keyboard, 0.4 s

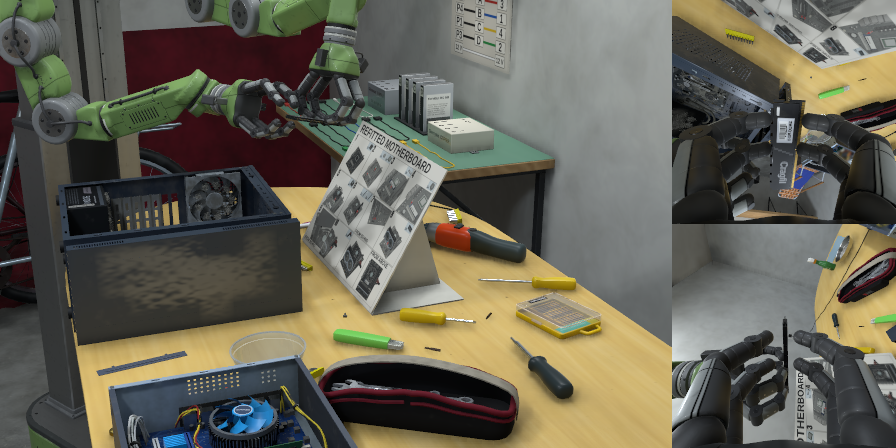R -103 397 1715, 72 2 -69, -20 96 -19, 22, tips 19 -19 147, 18 19 146, -18 19 147, -18 -19 147. L -27 423 1728, -18 96 -22, 75 -1 -66, 29, tips 18 25 130, 18 -20 130, -18 -21 131, -18 22 130. Base. Camera 759, -1 34 94, 100 2 0

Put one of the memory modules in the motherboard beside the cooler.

R> d20 f1 s19 L> d1 x15 index 0 1 -1
